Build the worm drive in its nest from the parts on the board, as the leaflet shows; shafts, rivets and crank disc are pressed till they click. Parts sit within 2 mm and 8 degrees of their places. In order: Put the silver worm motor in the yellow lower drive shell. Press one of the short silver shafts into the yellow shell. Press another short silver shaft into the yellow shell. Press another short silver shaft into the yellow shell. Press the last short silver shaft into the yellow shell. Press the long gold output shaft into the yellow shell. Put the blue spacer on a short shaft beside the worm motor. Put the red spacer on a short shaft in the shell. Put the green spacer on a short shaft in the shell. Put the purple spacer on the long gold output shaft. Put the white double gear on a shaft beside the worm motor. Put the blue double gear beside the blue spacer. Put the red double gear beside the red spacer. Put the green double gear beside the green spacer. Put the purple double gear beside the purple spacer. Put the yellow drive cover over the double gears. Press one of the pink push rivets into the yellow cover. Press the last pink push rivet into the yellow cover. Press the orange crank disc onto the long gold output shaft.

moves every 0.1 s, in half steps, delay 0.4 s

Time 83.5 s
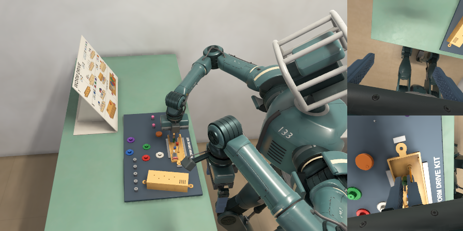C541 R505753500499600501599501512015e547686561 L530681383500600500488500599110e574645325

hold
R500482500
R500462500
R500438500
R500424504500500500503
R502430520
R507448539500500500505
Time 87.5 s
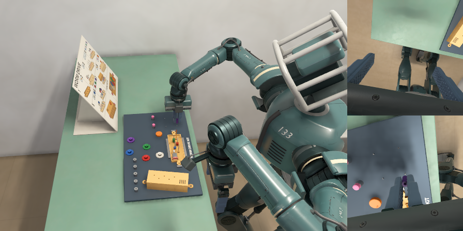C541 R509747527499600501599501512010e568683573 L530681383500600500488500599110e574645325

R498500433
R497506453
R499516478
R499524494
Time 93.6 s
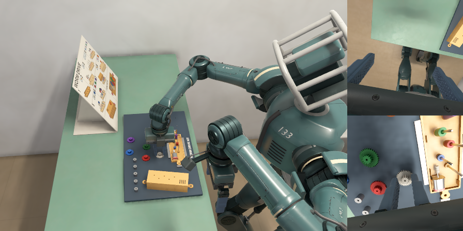C541 R491754482499600501599501512024e532689544 L530681383500600500488500599110e574645325

hold
hold
hold
hold
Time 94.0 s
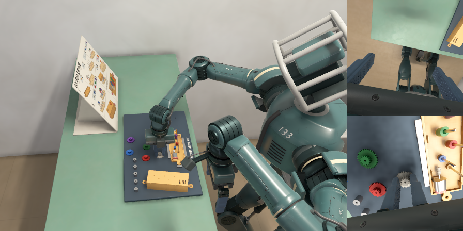C541 R490755482499600501599501512015e532689544 L530681383500600500488500599110e574645325

R500486500
R500468500
R502446500
R510434501
R531436508
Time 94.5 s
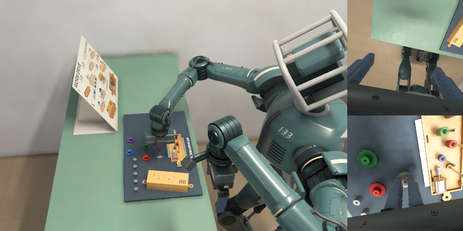C541 R491755482499600501599501512011e532689544 L530681383500600500488500599110e574645325

R553450512
R567472516
R569492516e528490534
R555502513
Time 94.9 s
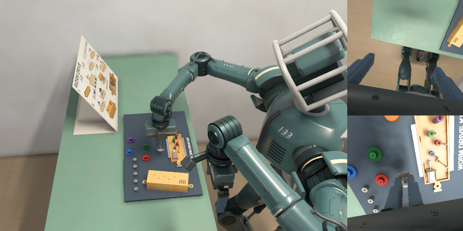C541 R492743483499600501599501512011e532685545 L530681383500600500488500599110e574645325

R537508508
R520516504
R506522503
R500516500
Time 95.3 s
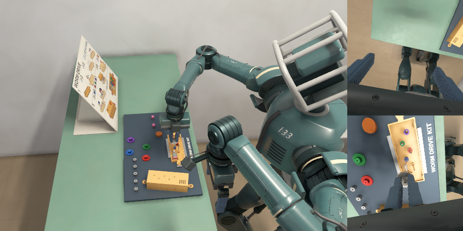C541 R507738486499600501599501512011e539682554 L530681383500600500488500599110e574646326

hold
hold
hold
R500506500
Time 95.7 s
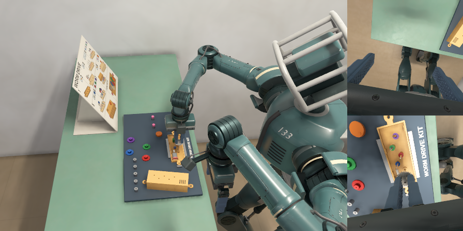C541 R510741487499600501599501512011e540683555 L530681383500600500488500599110e574646326

R500512498
R500514498
R500512500
hold
hold
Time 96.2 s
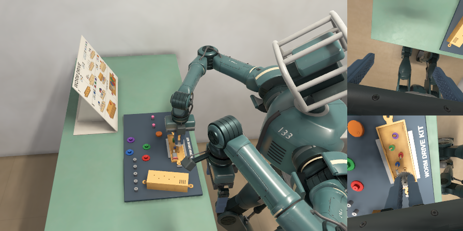C541 R510743486499600501599501512011e540684555 L530681383500600500488500599110e574646326

hold
R500512500
R500526500
R500532500
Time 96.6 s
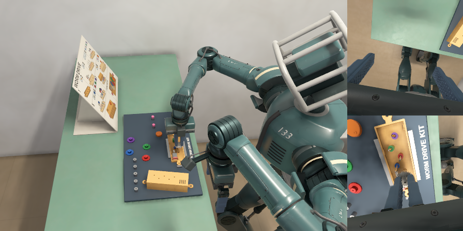C541 R510744486499600501599501512011e540684555 L530681383500600500488500599110e574646326

R500532500
R500526498
R500518498
R500510500
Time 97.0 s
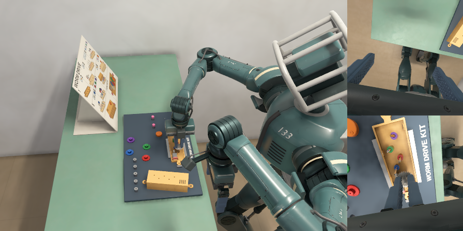C541 R510748487499600501599501512011e540685555 L530681383500600500488500599110e574646326

hold
hold
hold
R500500498500500500510
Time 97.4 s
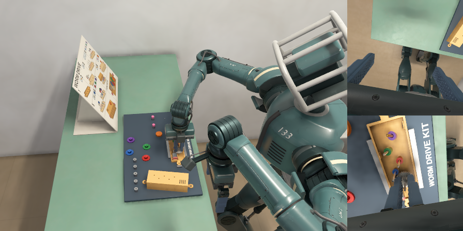C541 R510753487499600501599501512011e540688554 L530681383500600500488500599110e574646326

R500500498500500500507
hold
R498500500
hold
hold
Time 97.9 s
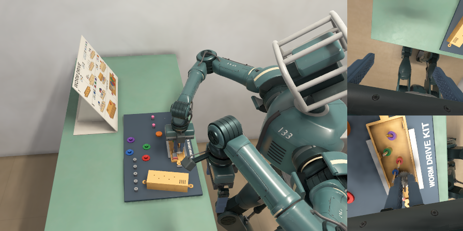C541 R510753486499600501599501512020e540688554 L530681383500600500488500599110e574646326

hold
hold
R500482500
R500464500
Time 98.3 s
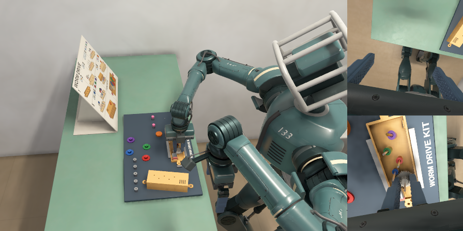C541 R510753486499600501599501512018e540688554 L530681383500600500488500599110e574646326

R500446502
R496438502500498500503
R478450499
R456472499500500500507e486482486
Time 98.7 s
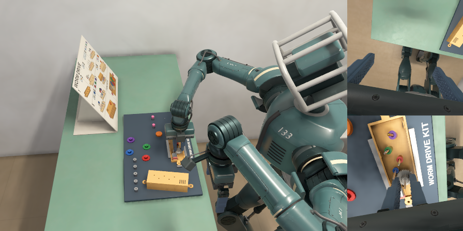C541 R510749486499600501599501512018e540687555 L530681383500600500488500599110e574646326

R432488498
R412498498500500500506
R402502498
R398500498500500500505
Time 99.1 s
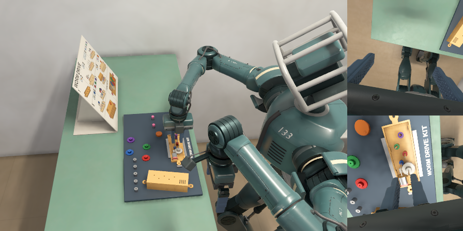C541 R506739486499600501599501513025e539683554 L531681383500600500488500599110e574646326

R396500498
R396502498500502502505
R403506499
R418512498
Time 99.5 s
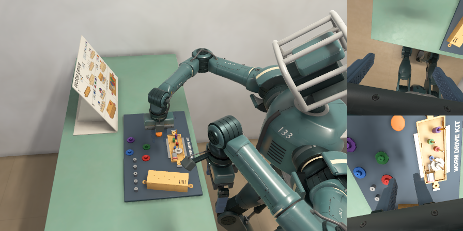C541 R487738486500600501599500512036e533682547 L530681383500600500488500599110e574645325

R444532499
R468550500
R486550500
R496538500
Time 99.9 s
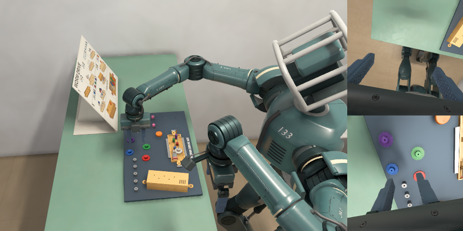C541 R465739486500600501599500511041e525683534 L530681383500600500488501599110e574645325

R500520502
R500506500
hold
hold
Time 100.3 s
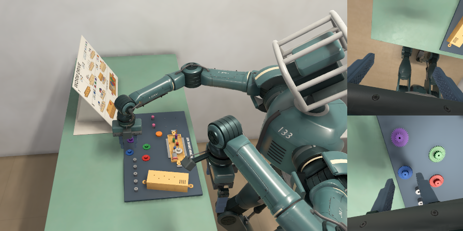C541 R459749486499600501599501512041e522687526 L530681383500600500488500599110e574645325

R500508500500500500487
R500516500500500500483
R500524500
R500526500
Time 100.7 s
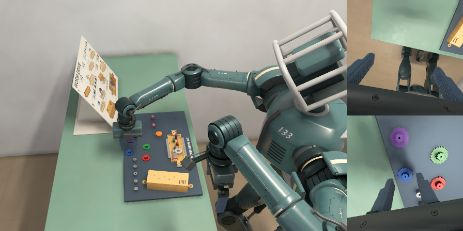C541 R459749486499600501599501512041e522688526 L530681383500600500488500599110e574645325

R500516498
R500506498
hold
R500500500502500500476
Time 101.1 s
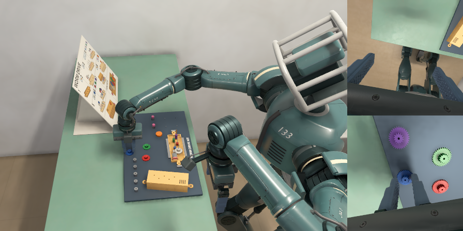C541 R459753486499600501599501512024e522689526 L530681383500600500488500599110e574645325

hold
hold
hold
hold
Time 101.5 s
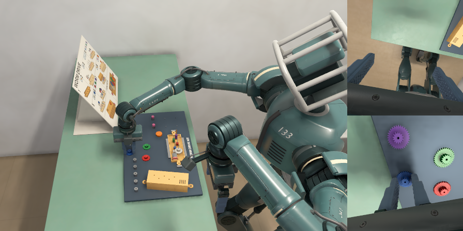C541 R459755486499600501599501512024e522690526 L530681383500600500488500599110e574645325

hold
R500484500
R502466500
R512444501
R526432505
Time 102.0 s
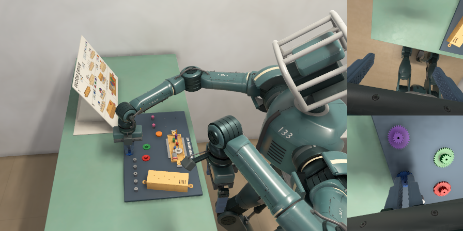C541 R459755486499600502599501512011e522690525 L530681383500600500488500599110e574645325

R549438508
R575454509
R589474511e536480569
R595492511e539488565
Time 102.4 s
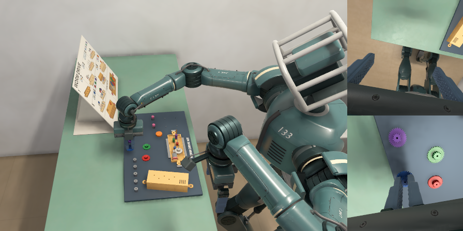C541 R461746486498600502599501512011e523687527 L530681383500600500488500599110e574645325

R597500511
R597502511
R593500511498498498500
R585502510
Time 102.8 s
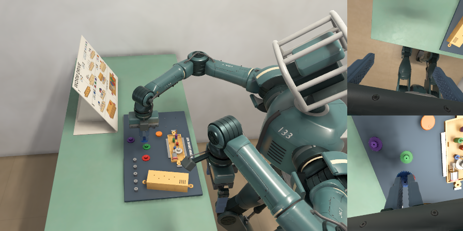C541 R477737488498600502599502512011e529681540 L530681383500600500488500599110e574645325

R564506508
R544510505
R522516503
R508522501
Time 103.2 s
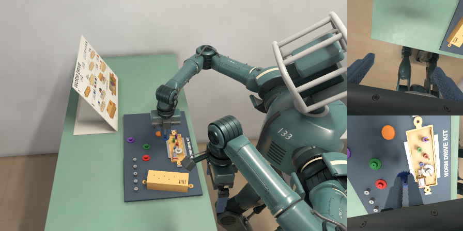C541 R500737490498600501599502512011e539681555 L530681383500600500488500599110e574646326

R500516500
hold
hold
hold
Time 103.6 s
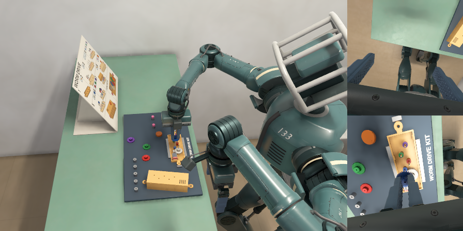C541 R506741491499600501599501513011e542683557 L530681383500600500488500599110e574646326

R500508500
R500514498500502500500
R498514498
R498510500
hold
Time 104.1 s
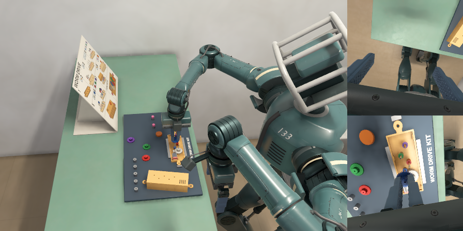C541 R506741491499600501599501512011e542683557 L530681383500600500488500599110e574646326

R500502500
hold
hold
R500510500
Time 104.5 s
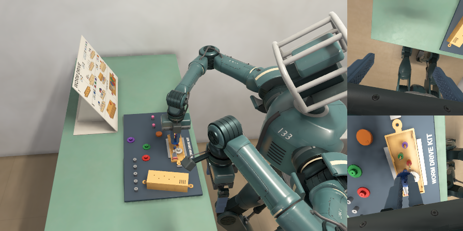C541 R506744491499600501599501512011e542684557 L530681383500600500488500599110e574646326

R500522500
R500528500
R500526500
R500520500
R500516500
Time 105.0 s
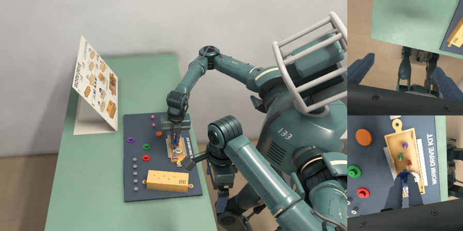C541 R506745491499600501599501512011e542685557 L530681383500600500488500599110e574646326

hold
R500502500
hold
hold
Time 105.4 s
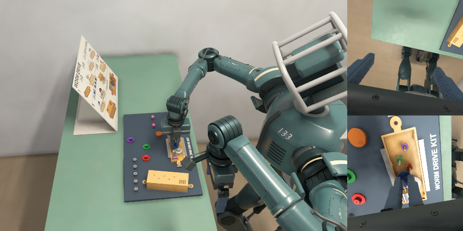C541 R506751491499600501599501512011e542687556 L530681383500600500488500599110e574646326

R500500500500500500510
R500500500500500500507
hold
hold
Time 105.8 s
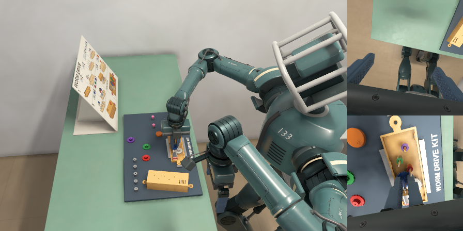C541 R506752491499600501599501512011e542687556 L530681383500600500488500599110e574646326

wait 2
R500484500
R500466500
R498446498
R493436495500500500506e493470493
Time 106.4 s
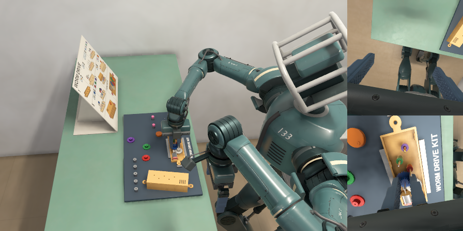C541 R506752491499600501599501512018e542687556 L530681383500600500488500599110e574646326

R471446489
R448468478500500500508
R429488469
R416498464500500500507
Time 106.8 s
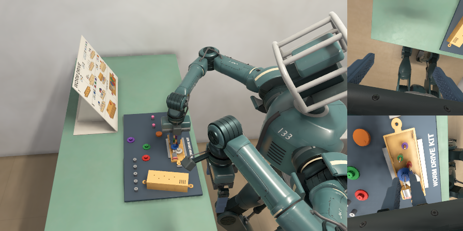C541 R505743491499600501599501512020e541683556 L530681383500600500488500599110e574645326

R414506462
R420516464500500500503
R439540475
R461560485
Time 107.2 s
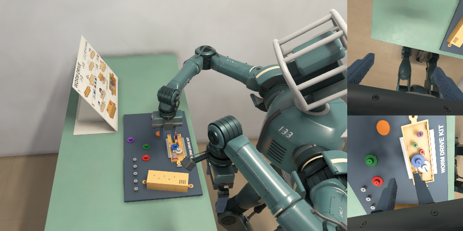C541 R493737485499600501599501512037e533682547 L530681383500600500488500599110e574645325

R483556494
R496540498
R500520500
hold
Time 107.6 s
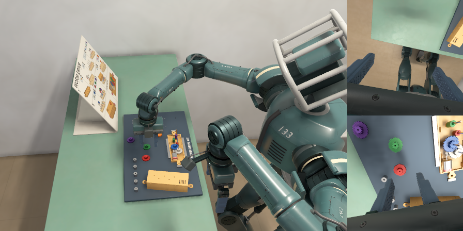C541 R479741479500600501599500512043e527684537 L530681383500600500488500599110e574645325

hold
hold
R500508500500500500486
R498516500500500500482
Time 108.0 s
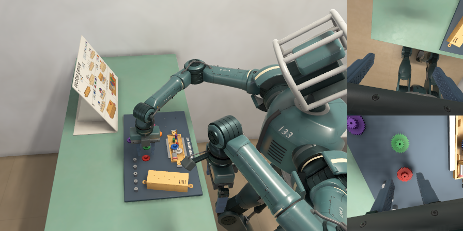C541 R477750478499600501599501512043e526688534 L530681383500600500488500599110e574645325

R498524500
R500526500
R502518500
R500506500
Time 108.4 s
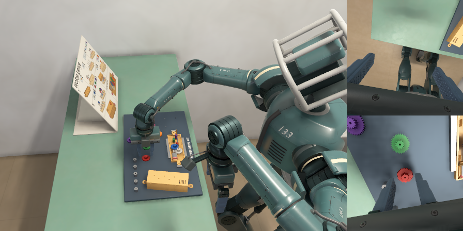C541 R477751478499600501599501512033e526688535 L530681383500600500488500599110e574645325

hold
R500500500500500500476
hold
hold
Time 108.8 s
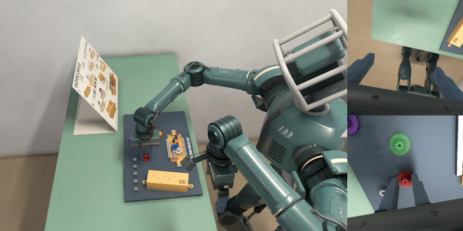C541 R476755478499600501599501512025e526690534 L530681383500600500488500599110e574645325

hold
hold
hold
hold
hold
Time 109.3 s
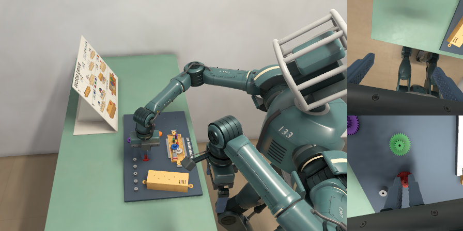C541 R476755478499600501599501512012e526690534 L530681383500600500488500599110e574645325

R500484500
R502466500
R509444505
R523432513
R545436525e521464545
R566454538
R579476546
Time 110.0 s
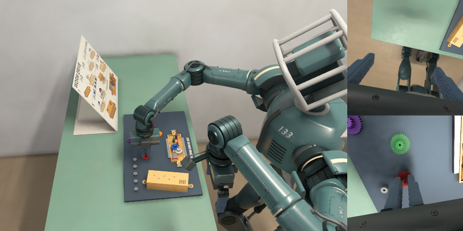C541 R477751478499600501599501512012e526688535 L530681383500600500488500599110e574645325

R585492546
R583500544
R574502541
R557504531
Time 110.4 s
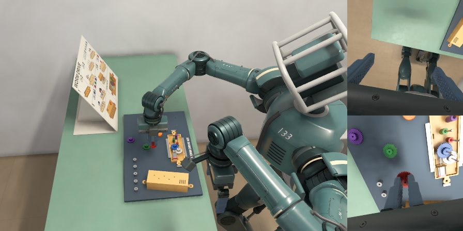C541 R486739484498600501599502512012e531682544 L530681383501600500488500599110e574646326

R540508521
R521516511
R505522505
R500516500
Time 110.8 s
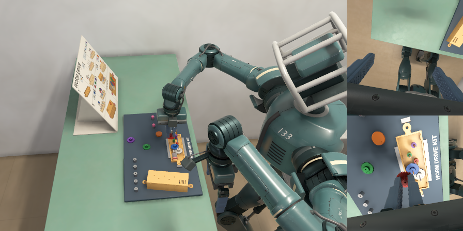C541 R503737493498600501599502512012e542682558 L530681383500600500488500599110e574646326

R500508500
hold
hold
R500506500
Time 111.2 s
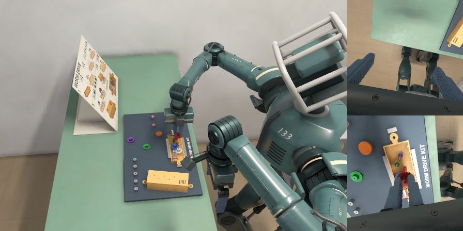C541 R509740496499600501599501511012e546683561 L530681383500600500488500599110e574646326

R500512500
R500514500
R498510500
R498506500
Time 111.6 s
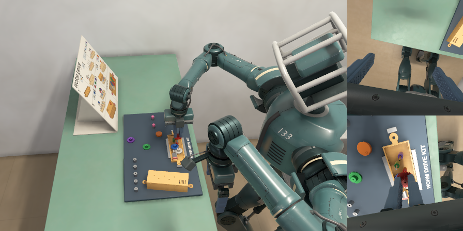C541 R509741496499600501599501512012e546683561 L530681383500600500488500599110e574646326

R500502500
hold
hold
R500514500
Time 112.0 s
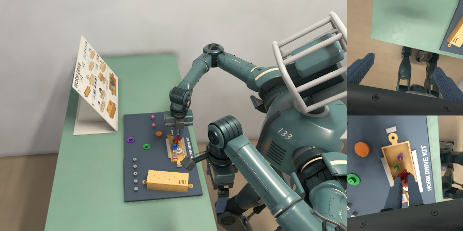C541 R509744496499600501599501512012e546684561 L530681383500600500488500599110e574646326

R500528500
R500530500
R500522500
R500512500
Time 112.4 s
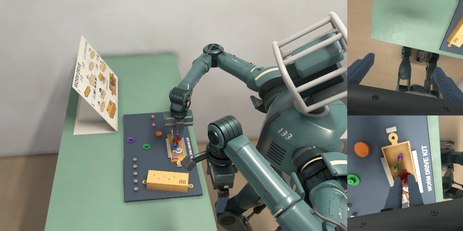C541 R509744496499600501599501512012e546685561 L530681383500600500488500599110e574646326

hold
hold
R500500500500500500510
R500500500500500500507
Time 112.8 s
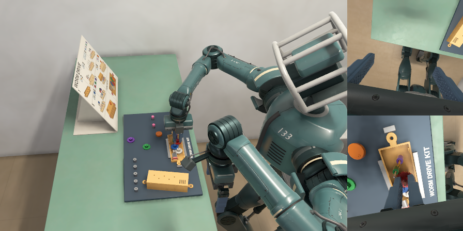C541 R509750496499600501599501512012e546686561 L530681383500600500488500599110e574646326

hold
hold
hold
hold
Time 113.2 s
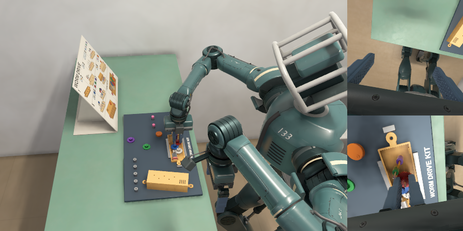C541 R509750496499600501599501512019e546686561 L530681383500600500488500599110e574646326

R500482500
R500460500e500482500
R496440500e498470500
R488434499500500500506e494470497
R464448498e484486486
R436470494500500500513e469490474
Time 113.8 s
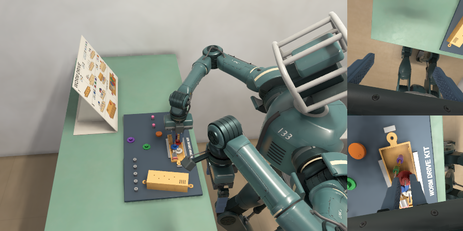C541 R509748496499600501599501512019e546686561 L530681383500600500488500599110e574646326

R414488494e458494461
R402498492502500500507
R402512492
R412528494
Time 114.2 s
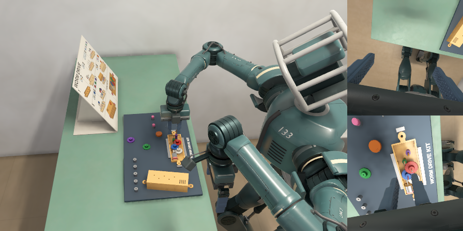C541 R503735496499600500599501511029e545681560 L530681383500600500488500599110e574645325

R440548495
R470562498
R488558501
R496542500
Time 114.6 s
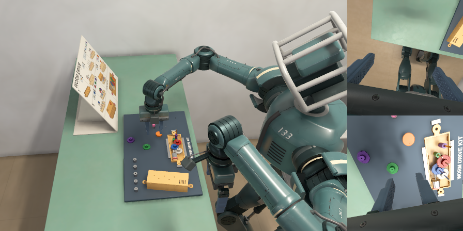C541 R482736494500600501599500511040e535681550 L530681383500600500488500599110e574646326

R500522500
hold
hold
hold
